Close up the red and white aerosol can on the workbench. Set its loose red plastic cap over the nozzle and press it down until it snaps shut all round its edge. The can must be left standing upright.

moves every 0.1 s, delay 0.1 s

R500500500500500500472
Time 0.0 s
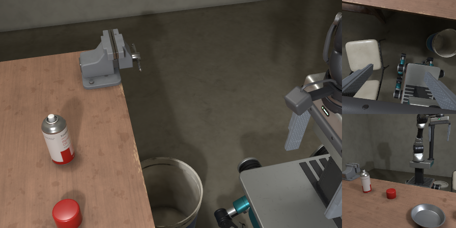C544 R558628346500600500476500597128e610576414

R493504502500500502500
R483510505499500504500
R469519510498499508500
R455526514496499512500
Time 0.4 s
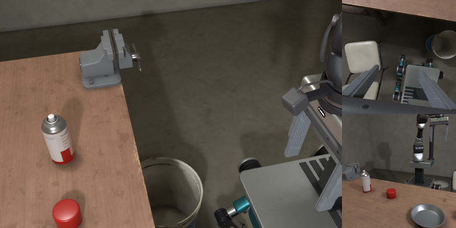C544 R555630346498600499476500597100e610576414

R446532516496499514500
R440534518495499516500
R437536519495499517500
R437536520495498517500
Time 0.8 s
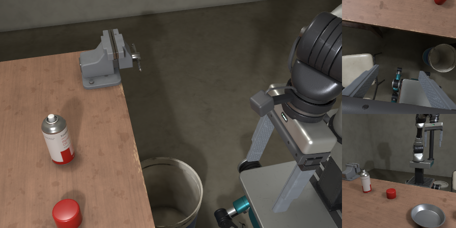C544 R539639351484599495475501597100e611574418

R437535520495498518500
R436536520495498517500
R437536519495499518500
R436536520495499517500
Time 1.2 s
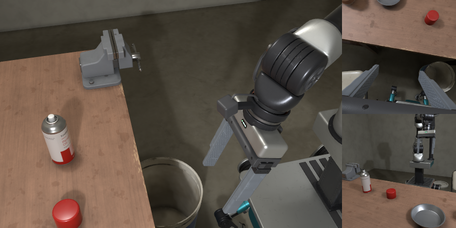C544 R520650357467594489472501596100e610574421

R437535520495499518500
R437534520495499517500
R437535519495499518500
R437535519495498517500
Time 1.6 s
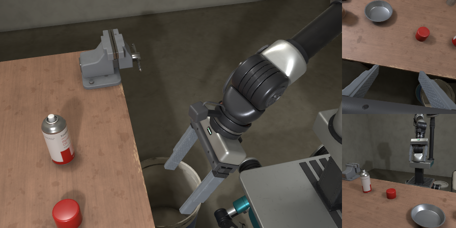C544 R500661363451586484471501596100e606575421

R437535519495498518500
R437534520495499517500
R438534519495499518500
R438534519495499517500
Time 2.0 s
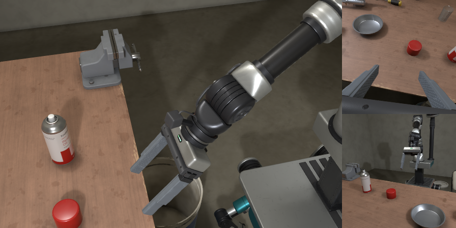C544 R481672368437574479470501595100e597579419

R439534519495498517500
R441533519495498517500
R448529517496499515500
R458523513496499512500
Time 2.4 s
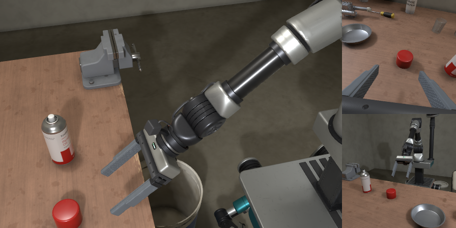C544 R462682374425561474468500595100e585587415

R471515508497500509500
R483509505
hold
R497501501500500501500
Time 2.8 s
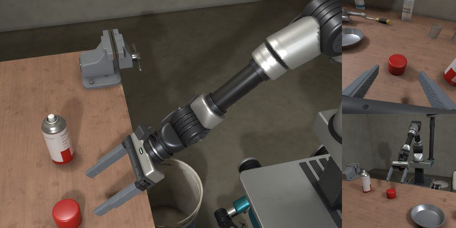C544 R453687377420553472467500595100e577594412

hold
hold
R498501499500500500488
R490507494
R480514489
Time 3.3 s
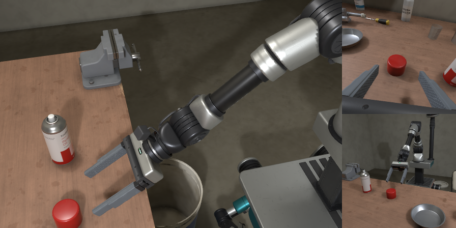C544 R452687377420553472467500595097e577595412

R467523484500499500500
R459529482
R459528484
R465524486
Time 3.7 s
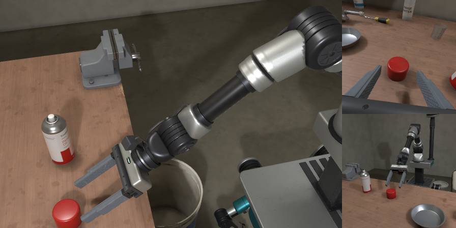C544 R444693373420553472467500594088e570603410

R477515492
hold
hold
R499500500500500500478
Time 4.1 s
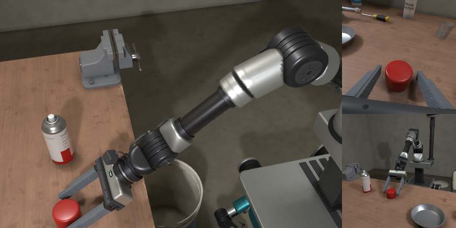C544 R435699369420553472467500594088e563612410

hold
R500500500
hold
hold
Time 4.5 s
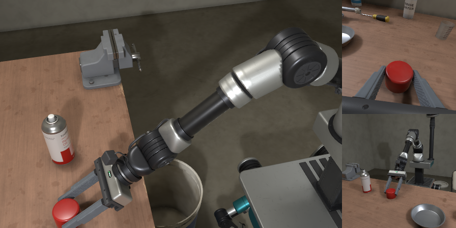C544 R435699369420553472467500594066e562613410

hold
R500501500500500500497
hold
R500502500500500500497
hold
R500501500500500500497
R500499500500500500497
R500489500500500500497
R500475500500500500497
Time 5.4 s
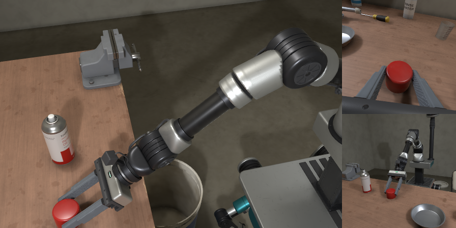C544 R435699369420553472467500594063e563613409

R499456503500500500497
R498443507500501500497
R496434514500502500497
R494432522500503500497
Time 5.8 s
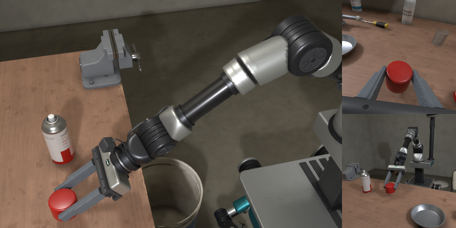C544 R435687370420553472467500594063e565608413

R491435532500504500500
R489441542500506500497
R486449552500507500500
R484458559500508500500
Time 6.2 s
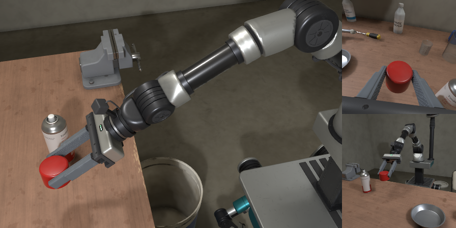C544 R432667380419553476472500596062e568600422

R482467565500509500497
R482476569500510500500
R482483570500510500500
R482490568500510500500
